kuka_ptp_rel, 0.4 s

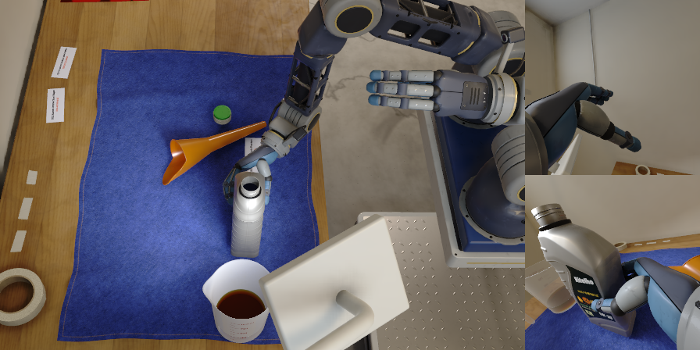R joints -7 59 -2 118 -46 -72 77, 686 77 109, 0 91 -41, 100 1 3, 53, tips 14 9 105, 17 76 106, 3 75 105, -11 75 102. L joints 1 -38 -22 135 -68 -21 95, 524 217 631, 83 -40 -39, -56 -53 -64, 81, tips 13 11 103, 18 -88 105, 4 -90 105, -11 -90 102. Torso joints 555. Camera 732 769 1250, -5 -55 -83, -100 2 5

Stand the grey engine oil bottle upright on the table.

R: PTP_REL {A1 -0.01, A2 0.15, A3 0.02, A4 -0.06, A5 0.06, A6 -0.05, A7 -0.08}
R: GRIP(58.0)
R: SET_thumb({thumb_x -4.7, thumb_y -53.7, thumb_z 21.2})
R: SET_index({index_x -0.4, index_y 30.7, index_z 2.2})
R: SET_middle({middle_x -1.0, middle_y 23.9, middle_z 4.7})
R: SET_ring({ring_x -0.6, ring_y 12.1, ring_z 0.1})
